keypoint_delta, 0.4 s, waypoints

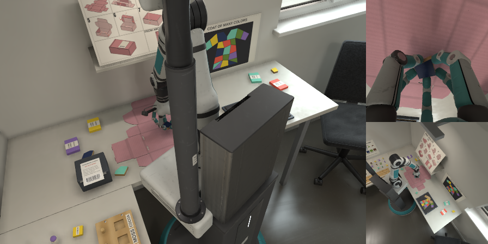R -125 839 890, -1 100 0, 32 1 95, 35, tips 0 -25 147, 25 -8 146, 15 20 147, -16 21 146, -27 -9 147. Base. Camera 1688, -4 68 73, 100 6 0

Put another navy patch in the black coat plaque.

R648500533520500513482499489t500504498i495499498m497497499r502497498l505502498
